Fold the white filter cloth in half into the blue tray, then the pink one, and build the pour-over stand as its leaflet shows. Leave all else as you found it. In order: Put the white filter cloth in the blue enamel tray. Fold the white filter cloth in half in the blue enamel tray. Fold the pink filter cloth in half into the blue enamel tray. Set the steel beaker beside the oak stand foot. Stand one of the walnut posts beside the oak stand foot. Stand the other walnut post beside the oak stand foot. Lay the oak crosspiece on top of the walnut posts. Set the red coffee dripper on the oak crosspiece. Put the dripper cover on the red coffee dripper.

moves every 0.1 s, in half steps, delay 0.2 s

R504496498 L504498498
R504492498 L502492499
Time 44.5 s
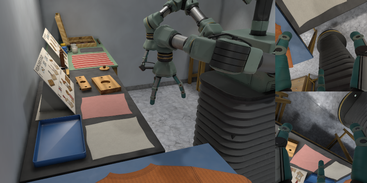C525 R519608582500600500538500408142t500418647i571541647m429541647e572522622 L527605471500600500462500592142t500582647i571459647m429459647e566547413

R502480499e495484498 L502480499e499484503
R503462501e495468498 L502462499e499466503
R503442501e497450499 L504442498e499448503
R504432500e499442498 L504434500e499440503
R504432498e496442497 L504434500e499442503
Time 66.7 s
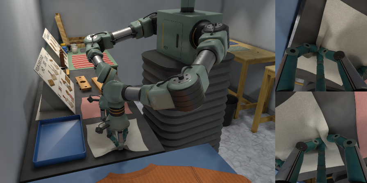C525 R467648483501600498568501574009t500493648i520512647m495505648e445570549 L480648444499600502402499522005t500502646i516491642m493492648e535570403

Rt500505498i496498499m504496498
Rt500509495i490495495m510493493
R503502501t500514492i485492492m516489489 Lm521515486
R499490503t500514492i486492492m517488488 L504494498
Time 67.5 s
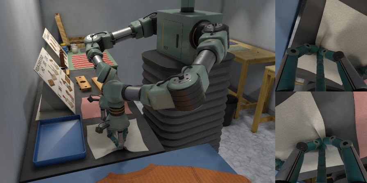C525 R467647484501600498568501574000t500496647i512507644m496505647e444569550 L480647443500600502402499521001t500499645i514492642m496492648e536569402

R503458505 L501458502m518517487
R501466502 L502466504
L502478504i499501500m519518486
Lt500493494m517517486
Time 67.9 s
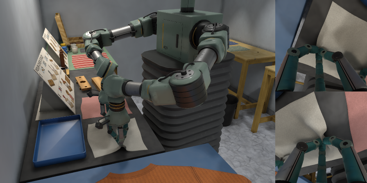C525 R467640485501600498568501573000t500496647i512507644m497506647e443564550 L480640442499600502402499521002t500499645i513492641m495490649e536565401

hold
Lt500498497i504497502m511513491
R501492502 L500492504t500502500i510494504m504509496
R501482502 L498482505m504508496
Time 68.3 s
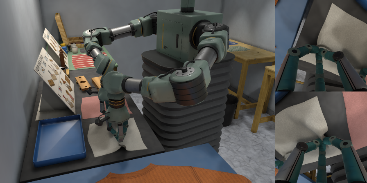C525 R467639484501600498568501573000t500496647i512507644m497506647e443564550 L480639443500600502402499521000t500500645i513493642m496491649e536564401

R503470501 L496470509t500500499i506497502m505506496
R502464499 L497464511t500502500i502499502m501503498
R504466498 L498464510t500502500i498501501
Lm501502499
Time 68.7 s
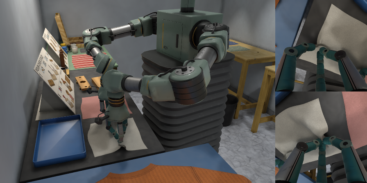C525 R467636484501600498568501574000t500496647i512507644m497506647e443561550 L480636443500600502402499521009t500504646i522488645m494494648e535562401

Li496502500m502502499
R501494502 Li496502500
R501496502 Li496502500
Li496502500
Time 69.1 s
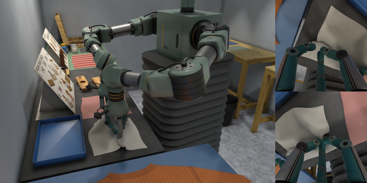C525 R467633484501600498568501573000t500496647i512507644m497506647e443560550 L480633444500600502402499521009t500506646i519489646m493494648e535561401

Lt500503500i496502500
R501500502 L502498504t500512500m492496498
R501504502 L502500504t500519500i506497500m485492498
R501510502 L503502505t500524500i514492500m478488499
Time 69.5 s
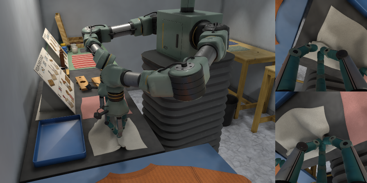C525 R467633484501600498568501573000t500496647i512507644m497506647e443560550 L480633444500600502402499521006t500508646i515491646m493495648e535561401

R502514504 L501504506t500523500i518489500m478488500
R502516504 L501506506i514492500
R502520504 L501508506
R501522502 L503508505t500501501m497499500
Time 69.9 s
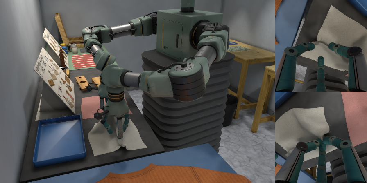C525 R467634484501600498568501574000t500496647i512507644m497506647e443561549 L480633444500600502402499522052t500536646i529483646m471483647e535562401

R501524502 L504508507
R501524502 L504508507
R501524502 L504508507
R501524502 L503508505
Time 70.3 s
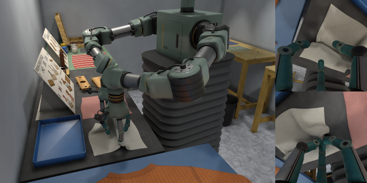C525 R467638484501600498568501573000t500496647i512507644m497506647e444564549 L480635445500600502402499521062t500539647i534481646m466480647e535563402

R501522502 L503506505
R502520504 L503506505
R502516504 L503506505
R502514504 L503506505
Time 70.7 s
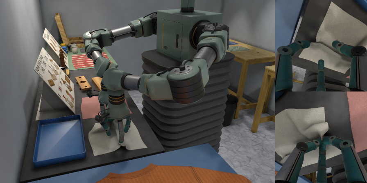C525 R467643484501600498568501573000t500496647i512506644m497506647e444567549 L480637445500600502402499521062t500539647i534480646m466480647e535564402

R501512502
R501510502 L500502504
hold
hold
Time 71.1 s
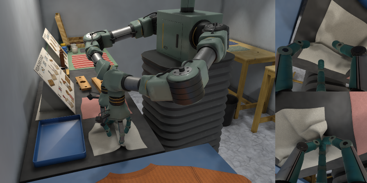C525 R467645484501600498568501574000t500496647i512506644m497506647e445568549 L480638446500600502402499521062t500539647i534480646m466480647e534564402

hold
L505520497499500503500
L508542494
L509556491
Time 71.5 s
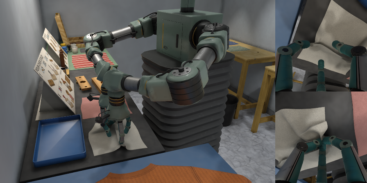C525 R467646484501600498568501574000t500496647i512506644m497506647e445568549 L480638446500600502402499521062t500539647i534480646m466480647e534565402

L506550495
L504532498
hold
hold
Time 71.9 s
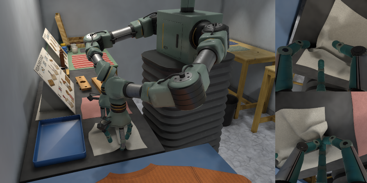C525 R467646484501600498568501574000t500496647i512506644m497506647e445568549 L481647445499600502402498521062t500539647i534480646m466480647e536570403

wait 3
L501498502
L501500502
hold
L501502502
hold
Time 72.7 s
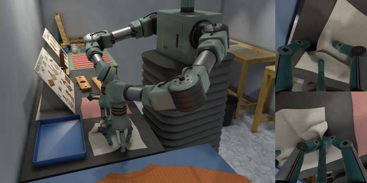C525 R467646484501600498568501573000t500496647i512506644m497506647e445568549 L481648444499600502402498521062t500539647i534480646m466480647e536570403

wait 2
L500500504t500495500i496502501m504503500
hold
L499500507t500494500i496502500
L500502509t500494500i495503500m504502500
Lt500494500m504502500
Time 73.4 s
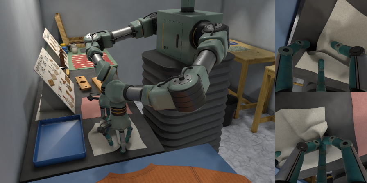C525 R467646484501600498568501573000t500496647i512506644m497506647e445569549 L481648444499600501402498521056t500534647i533480647m469483647e536570403

L500502509t500494500m504502500
L500502509t500495500m504502500
L501502511t500495500m504502500
L499502512503502501500t500495500m504502500
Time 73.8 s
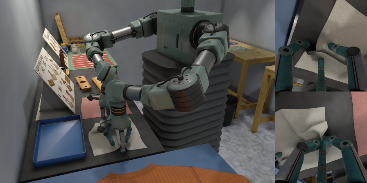C525 R467646484501600498568501574000t500496647i512506644m497506647e445569549 L481648445499600501402499521048t500526647i534480647m473485647e535570403

Lt500495500m504502500
Lt500495500m504502500
L500502509t500495500m504503500
L499502512t500495500m504503500
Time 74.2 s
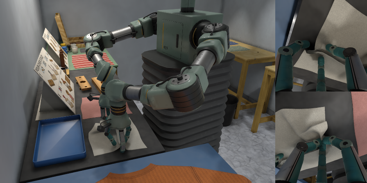C525 R467646484501600498568501574000t500496647i512506644m497506647e445568549 L481648446499600501402498522041t500520647i534480647m478487647e535570403

Lt500495500m504503500
L499502512t500495500m504502500
Lt500495500m505502500
L500502509t500495500m505502500
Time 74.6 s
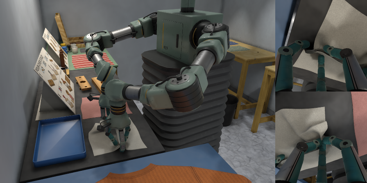C525 R467646484501600498568501573000t500496647i512506644m497506647e445568549 L480648446499600501402498522033t500513647i534480647m483490647e534571404

Lt500495500i499502499m505503500
Lt500495500m505503500
Lt500494500m505503500
Lt500494500i499500500m505504500
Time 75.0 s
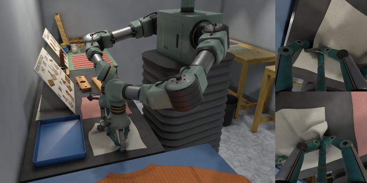C525 R467646484501600498568501573000t500496647i512506644m497506647e445568549 L480648447499600501402498522025t500507647i534480647m488492647e534571404

Li499500500m501502499
Lt500494497i492504499m507507496
Lt500489493i486508496m513510491
Lt500487492i483510495m517513489
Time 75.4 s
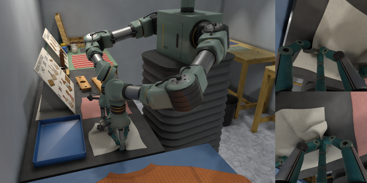C525 R467646484501600498568501573000t500496647i512506644m497506647e445569549 L480648447498600502402498522020t500503648i531482646m490491647e534571404

Lt500487492
Lt500482489i488507495m523517485
Lt500478486i487508493m528519480
Lt500477485i488507493m528520478
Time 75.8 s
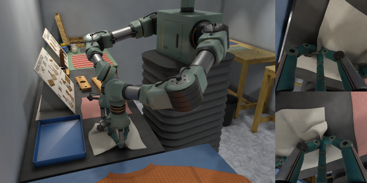C525 R467646484501600498568501573000t500496647i512506644m497506647e445569549 L480648447498600502402498522006t500502647i516491642m491491647e534571404

Lm528520478
Lt500477485i491505496
Lm528521478
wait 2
R501494502 L504490498i490505495
R500488504 L505478497m529521477
R500476504 L504466495
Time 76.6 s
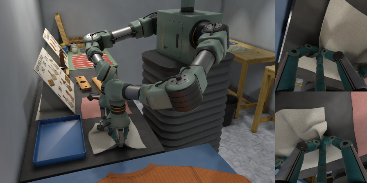C525 R467646484501600498568501573000t500496647i512506644m497506647e445568549 L480648448498600502402498522003t500501647i512493640m492490647e534571404

R501468506 L504460498
R501462506 L502458499
R501462506 L504460500i491506495
R500460504 L503460501
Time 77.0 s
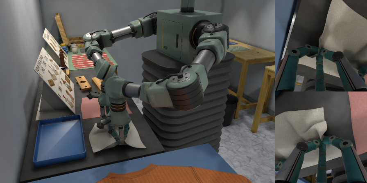C525 R467643484501600498568501573000t500496647i512506644m497506647e444566550 L480643447498600502402498522002t500501646i512493640m492490647e535568403

R501460502 L501460502
R503460501 L500460504
R502462499 L498462505
R503474501 L500472504
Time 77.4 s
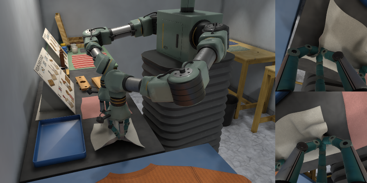C525 R467637484501600498568501573000t500496647i512506644m497506647e443562550 L481637446498600502402498522002t500501646i512493640m492490647e535564402

hold
hold
hold
hold
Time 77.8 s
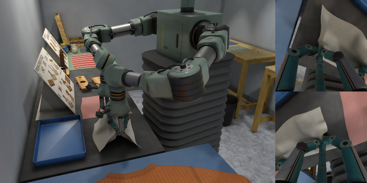C525 R467633484501600498568501573000t500496647i512506644m497506647e443560550 L480633447498600502402498522002t500501646i512493640m492490647e535562402

hold
R501466502 L501466502
R501432502 L501432502
R501396502 L499396503
R496384502499500503500 L496384502
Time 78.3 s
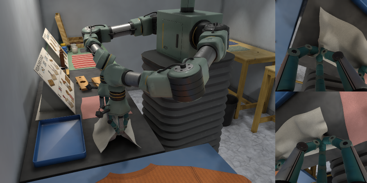C525 R467631484501600498568501573000t500496647i512506644m497506647e442557550 L480631447498600502402498522002t500501646i512493640m492490647e535560401

R470396498497500508500 L467396497497500506500
R435420491495500516500 L432418491494500514500
R402448486494502523500 L400448485493500522500
R384468482492502527500 L383468480492500527500m528522477
